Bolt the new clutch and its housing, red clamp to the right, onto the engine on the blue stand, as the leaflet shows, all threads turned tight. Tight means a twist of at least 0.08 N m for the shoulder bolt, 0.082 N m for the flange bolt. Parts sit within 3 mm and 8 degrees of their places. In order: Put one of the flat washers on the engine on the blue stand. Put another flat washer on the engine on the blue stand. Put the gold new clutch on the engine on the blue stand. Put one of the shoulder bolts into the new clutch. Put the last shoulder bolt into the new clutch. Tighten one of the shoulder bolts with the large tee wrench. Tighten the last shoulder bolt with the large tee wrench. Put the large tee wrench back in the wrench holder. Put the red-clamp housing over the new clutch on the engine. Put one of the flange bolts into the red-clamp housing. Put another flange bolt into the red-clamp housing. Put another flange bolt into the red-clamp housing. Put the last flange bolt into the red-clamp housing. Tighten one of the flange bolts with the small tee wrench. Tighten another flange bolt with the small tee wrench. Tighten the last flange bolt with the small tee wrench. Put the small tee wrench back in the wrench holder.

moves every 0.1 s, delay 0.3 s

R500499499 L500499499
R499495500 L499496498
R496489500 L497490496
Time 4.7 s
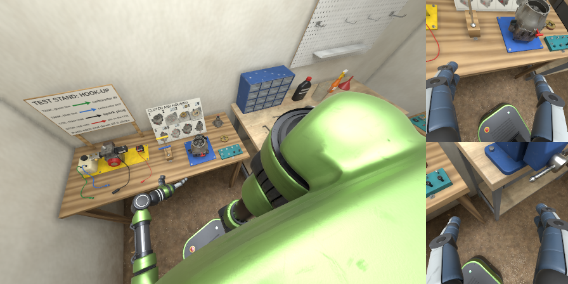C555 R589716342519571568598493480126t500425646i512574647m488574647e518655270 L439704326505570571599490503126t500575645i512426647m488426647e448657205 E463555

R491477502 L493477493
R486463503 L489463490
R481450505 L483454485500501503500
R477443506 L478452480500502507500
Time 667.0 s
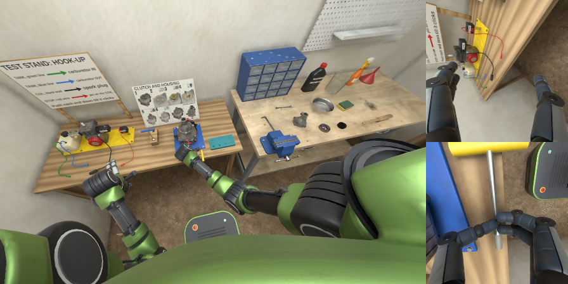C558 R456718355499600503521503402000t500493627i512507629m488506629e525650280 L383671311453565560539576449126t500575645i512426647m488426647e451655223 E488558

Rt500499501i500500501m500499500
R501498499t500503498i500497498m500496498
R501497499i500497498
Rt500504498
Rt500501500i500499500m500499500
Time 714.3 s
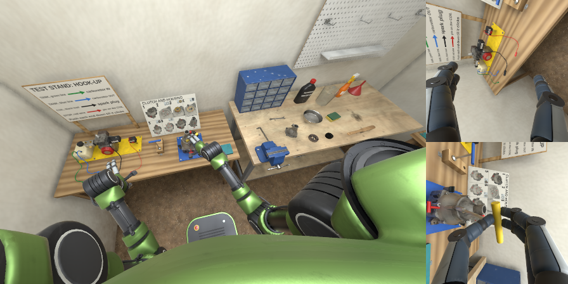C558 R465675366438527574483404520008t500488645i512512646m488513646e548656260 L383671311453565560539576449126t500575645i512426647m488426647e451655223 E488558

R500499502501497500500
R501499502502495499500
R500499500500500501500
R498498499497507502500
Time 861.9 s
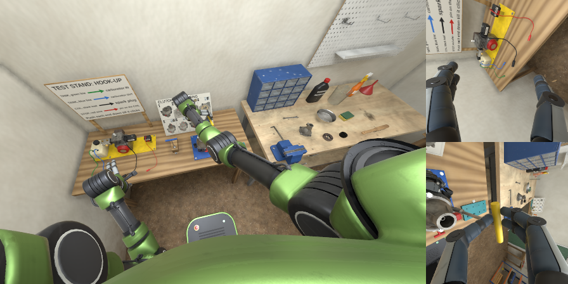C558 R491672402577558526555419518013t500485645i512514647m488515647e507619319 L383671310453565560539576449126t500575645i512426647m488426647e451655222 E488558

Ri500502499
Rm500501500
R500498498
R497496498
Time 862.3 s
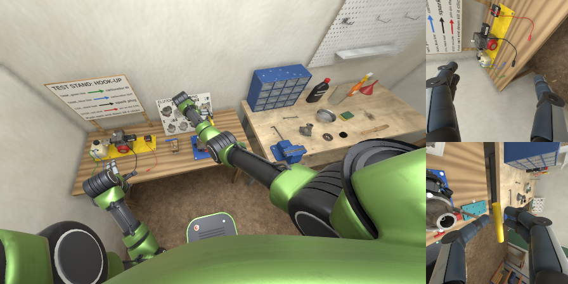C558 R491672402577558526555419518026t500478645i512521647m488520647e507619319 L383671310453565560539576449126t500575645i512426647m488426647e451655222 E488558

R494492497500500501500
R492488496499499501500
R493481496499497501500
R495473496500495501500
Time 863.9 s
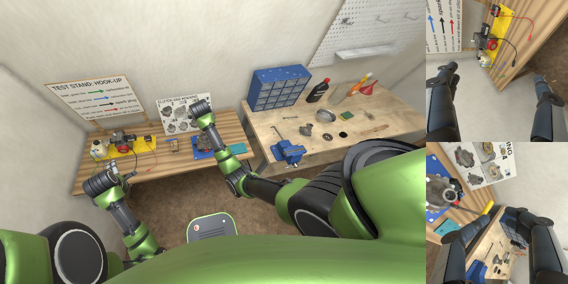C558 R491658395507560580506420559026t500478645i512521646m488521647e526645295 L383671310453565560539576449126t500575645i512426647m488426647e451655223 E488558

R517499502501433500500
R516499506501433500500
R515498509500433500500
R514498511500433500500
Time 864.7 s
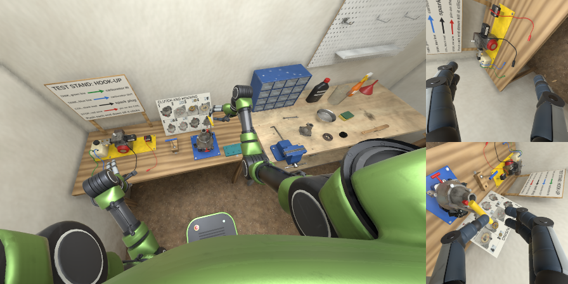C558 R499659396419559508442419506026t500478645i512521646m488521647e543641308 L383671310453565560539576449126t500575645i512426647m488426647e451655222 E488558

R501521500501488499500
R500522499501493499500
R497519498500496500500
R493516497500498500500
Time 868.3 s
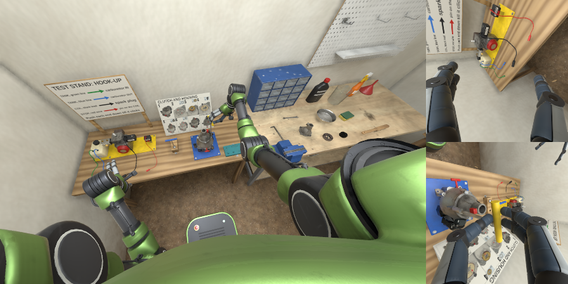C558 R497672397424559471445419479011t500485646i512513647m488513647e541628323 L383671310453565560539576449126t500575645i512426647m488426647e451655222 E488558

Rt500528484i500479490m500477489
R500499498501505500500i500479490
R500499496501513500500m500477489
R499499494500525500500
R497500492500535500500
R495500492500543500500
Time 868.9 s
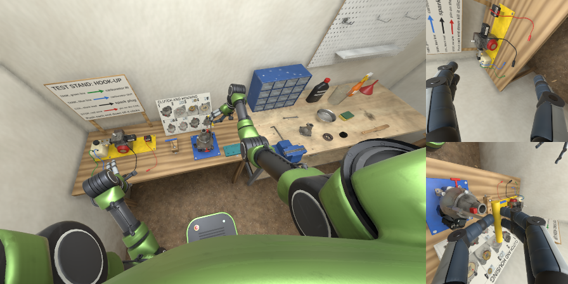C558 R497672396424559473445419480008t500488645i512512646m488512647e541629322 L383671310453565560539576449126t500575645i512426647m488426647e451655222 E488558

R494500492500550500500
R492500493500554500500
R491500495500557500500
R491500497500558501500
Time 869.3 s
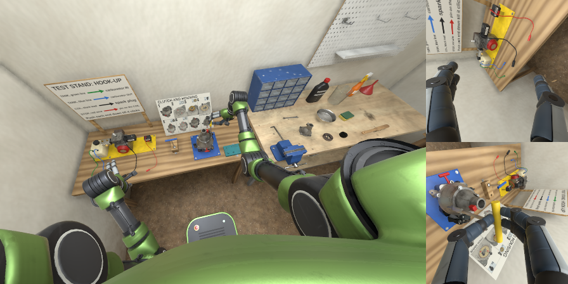C558 R495672396420559506441419504008t500488645i512512646m488512647e542639311 L383671310453565560539576449126t500575645i512426647m488426647e451655222 E488558

R491500498500558501500
R491500500501558501500
R491500501501558500500
R492500503500559500500
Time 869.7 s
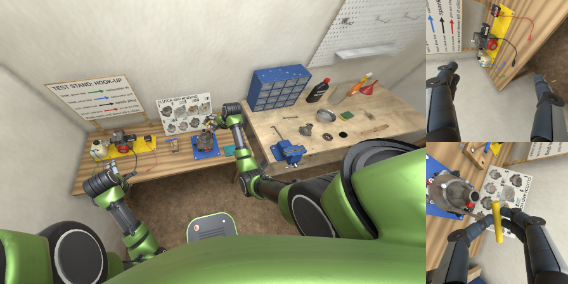C558 R493672396441559555456419540008t500488645i512512646m488512647e540648294 L383671310453565560539576449126t500575645i512426647m488426647e451655222 E488558

R493499504500559501500
R494499506500559501500
R495500507501559501500
R496500507501559500500t500525486i500478489m500476488
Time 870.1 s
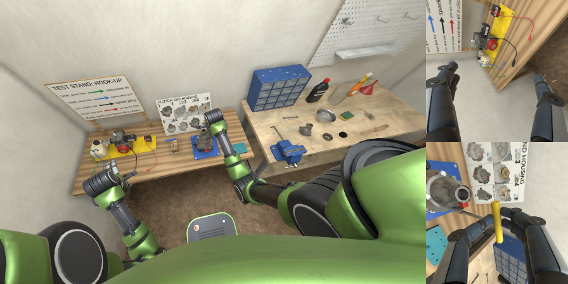C558 R491672398489559580491419558008t500488644i512512646m488512647e534649289 L383671311453565560539576449126t500575645i512426647m488426647e451655223 E488558

R498499507500558500500
R500499507500555501500
R501499507500551501500
R502499505501542501500
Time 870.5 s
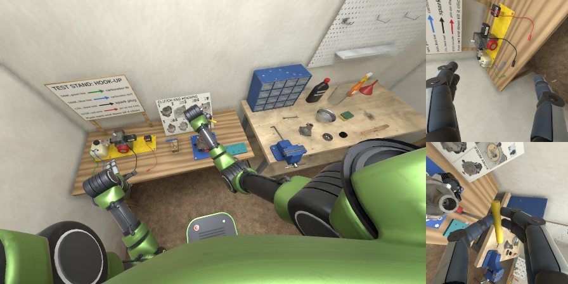C558 R490672400542558570530419550008t500488644i512512646m488512647e522642298 L383671311453565560539576449126t500575645i512426647m488426647e451655223 E488558

R503499503500532501500
R503499500500520501500
R503499499500510501500
hold
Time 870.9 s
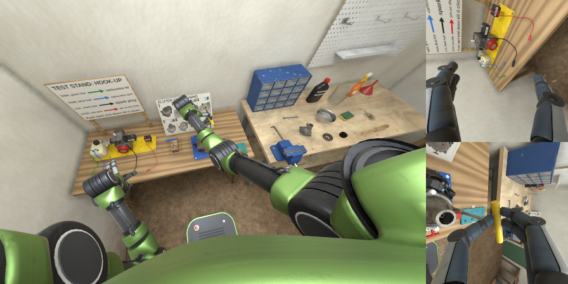C558 R491672402573558536552418525008t500488644i512512646m488512647e510626314 L383671310453565560539576449126t500575645i512426647m488426647e451655222 E488558

R502499499
hold
hold
hold
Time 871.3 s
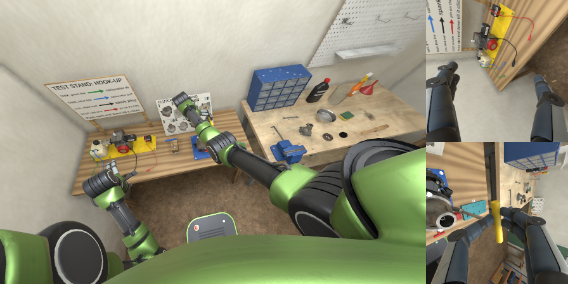C558 R492672402577558526555419519008t500488644i512512646m488512647e507619319 L383671310453565560539576449126t500575645i512426647m488426647e451655222 E488558

hold
Rt500513495i500489496m500487495
Rt500501500i500499500m500499500
Rt500499500i500501500m500501500
Rt500498500i500503500m500503500
Rt500497499i500503499m500503499
Rt500493499i500507499m500508499
Rt500493500i500506500m500506500
Rt500496501
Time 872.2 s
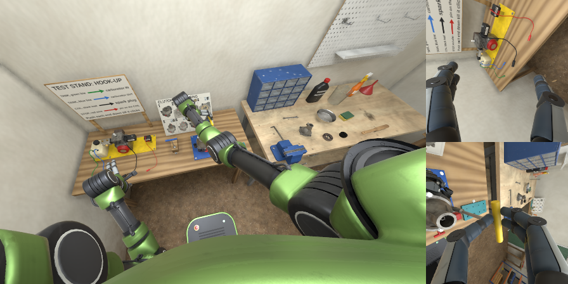C558 R491672402577558526555419519012t500485645i512514647m488514647e507619319 L383671310453565560539576449126t500575645i512426647m488426647e451655222 E488558

Rt500498501
hold
R499498498
R496495497
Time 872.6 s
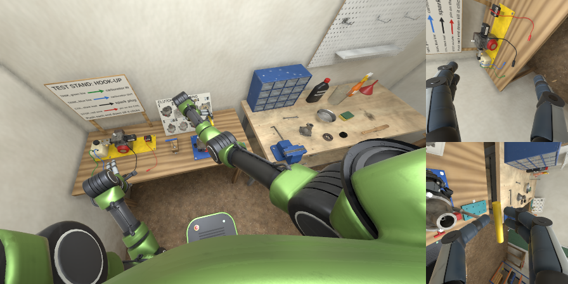C558 R492672402577558526555419519025t500479645i512520646m488521647e507619319 L383671310453565560539576449126t500575645i512426647m488426647e451655222 E488558

R493491496500500501500
R492487496500499501500
R493481496500498501500
R496474496500496500500
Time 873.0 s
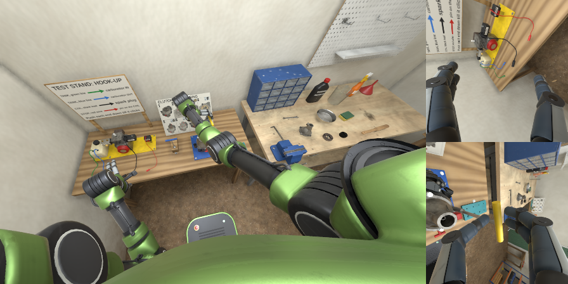C558 R491672402577558526555419519026t500478645i512521646m488521647e507619319 L383671310453565560539576449126t500575645i512426647m488426647e451655222 E488558

R499470495500491500500
R501472493500483500500
R502480491500472500500
R504489488500460500500
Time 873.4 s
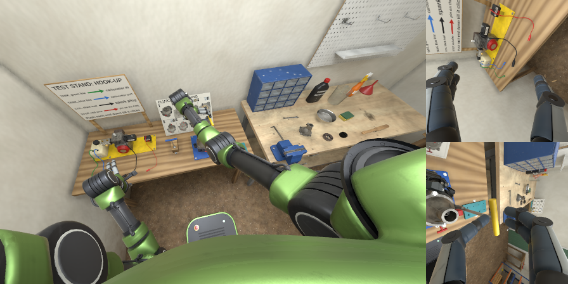C558 R488666401576559528556419520026t500478645i512521646m488521647e506619318 L383671310453565560539576449126t500575645i512426647m488426647e451655222 E488558

R507496486501449499500
R510499484501441499500
R513500484501436499500
R515499486501434499500
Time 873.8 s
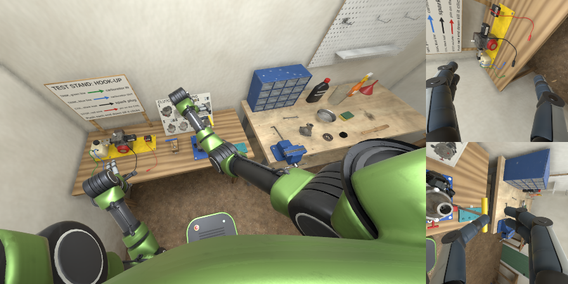C558 R488659399564560548548420535026t500478645i512521646m488521647e511629310 L383671310453565560539576449126t500575645i512426647m488426647e452655222 E488558

R516499489501434499500
R517499492501434499500
R518500496500434499500
R518500499500433500500
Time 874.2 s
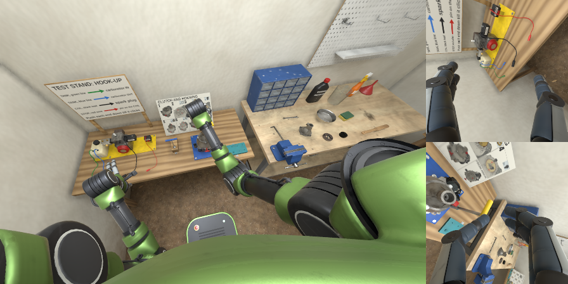C558 R490658395517559579513419557026t500478645i512521646m488521647e526645294 L383671310453565560539576449126t500575645i512426647m488426647e451655223 E488558

R517499502500433500500
R517499505501433500500
R515499508501433500500
R513499511501434500500
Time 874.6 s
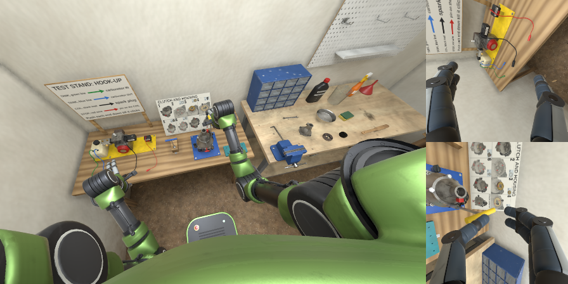C558 R495659394450559564464419547026t500478645i512521646m488521647e540648294 L383671311453565560539576449126t500575645i512426647m488426647e451655223 E488558

R511501511500440500500
R508505509500450500500
R505511506501464500500
R502517503501478500500
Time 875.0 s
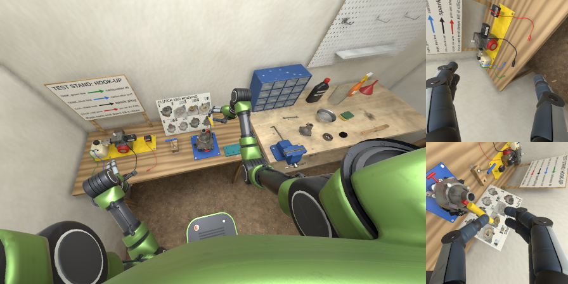C558 R498659395421559518443419513026t500478645i512521646m488521647e543642307 L383671311453565560539576449126t500575645i512426647m488426647e451655222 E488558

R501520500501488499500
R500521499501493499500
R497520498
R493517497500498500500
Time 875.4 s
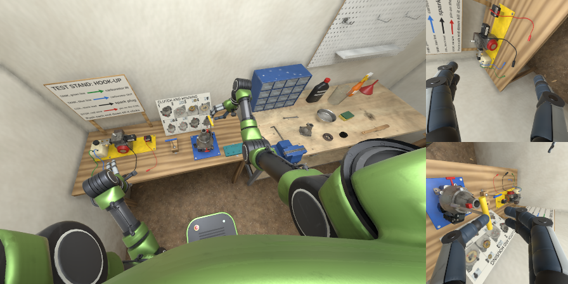C558 R500662397421558479444418485026t500478645i512521646m488521647e543630321 L383671310453565560539576449126t500575645i512426647m488426647e451655222 E488558

R491512496
R491508496
R493505497
hold
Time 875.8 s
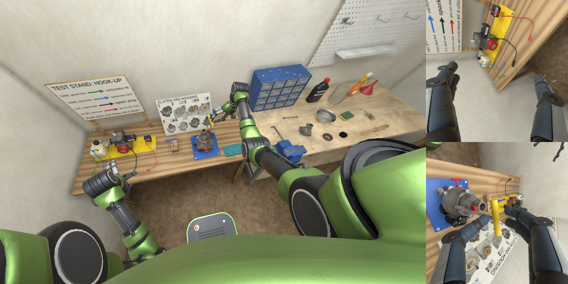C558 R499669397423558474445419481026t500478645i512521646m488521647e542629323 L383671310453565560539576449126t500575645i512426647m488426647e451655222 E488558

hold
hold
hold
Rt500505500i500495500m500494500
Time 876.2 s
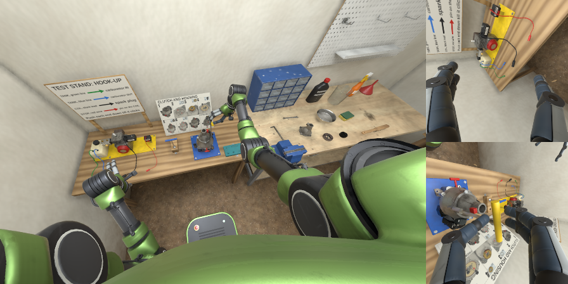C558 R497672397423558474445419481026t500478645i512521646m488521647e541630322 L383671310453565560539576449126t500575645i512426647m488426647e451655222 E488558

hold
Rt500505500m500494499
Rt500505500i500495500m500494499
Rt500505500i500495500m500494500
Rt500505500
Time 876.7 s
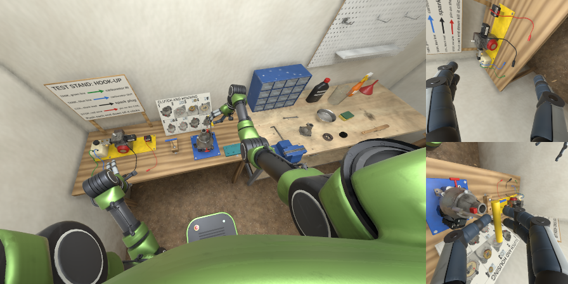C558 R497672397423558474445419481017t500483645i512517646m488516647e541630322 L383671310453565560539576449126t500575645i512426647m488426647e451655222 E488558

Rt500500499i500495500m500501500
Rt500510495i500493497m500492496
Rt500520490i500485493m500483492
Rt500528484i500479489m500477489
R500499498500505500500t500527485i500480490m500479490
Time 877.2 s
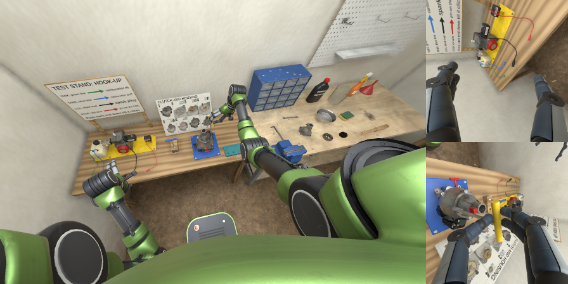C558 R497672397423558474445419481012t500485646i512513647m488514647e541630322 L383671310453565560539576449126t500575645i512426647m488426647e451655222 E488558

R500499496500514500500t500526486m500479490
R499500494500525500500
R497500493501534499500
R495500492500542499500
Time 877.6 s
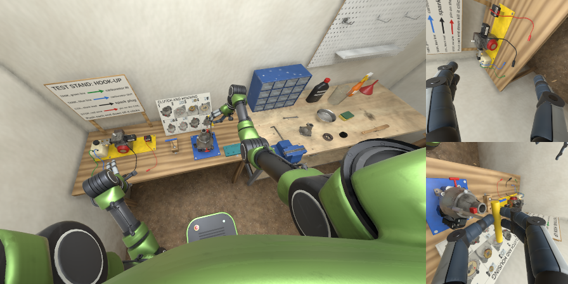C558 R497672396422558476444419483008t500487644i512512646m488512646e541630321 L383671310453565560539576449126t500575645i512426647m488426647e451655222 E488558

R493500492500549500500
R492500494500554501500
R491500495500557501500
R491500497500558500500
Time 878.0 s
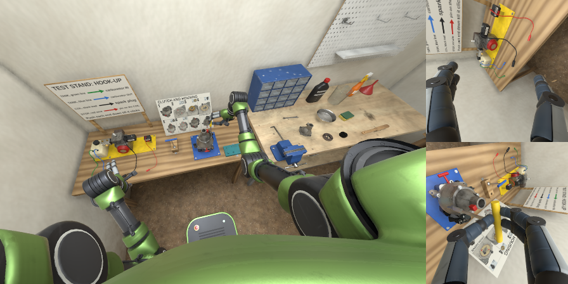C558 R495672396421559515442419510008t500487644i512512646m488512646e542642305 L383671310453565560539576449126t500575645i512426647m488426647e451655222 E488558

R491500498500558500500
R491500500500558500500
R491500501501558501500
R491500503501558501500
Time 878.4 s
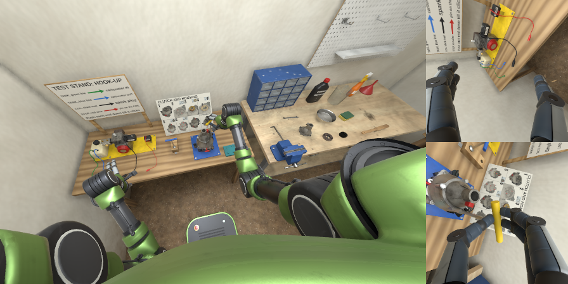C558 R493672396442559556457419541008t500488644i512512646m488512646e540648293 L383671311453565560539576449126t500575645i512426647m488426647e451655222 E488558

R492500504501558501500
R494500506500558500500
R495500507500558500500
R497500508500558501500
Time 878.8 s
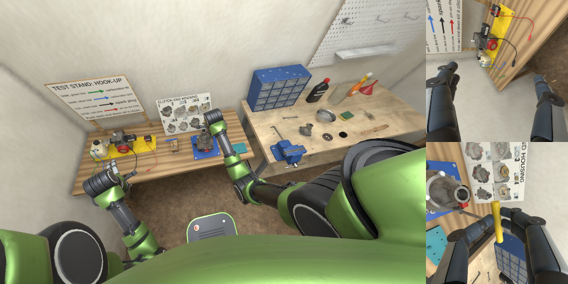C558 R491672398490558581492419558008t500488644i512512646m488512646e534649289 L383671311453565560539576449126t500575645i512426647m488426647e451655223 E488558

R498500508500558501500
R500499507500555501500t500524487i500479490m500478489
R501499506500550501500
R502499504500541501500
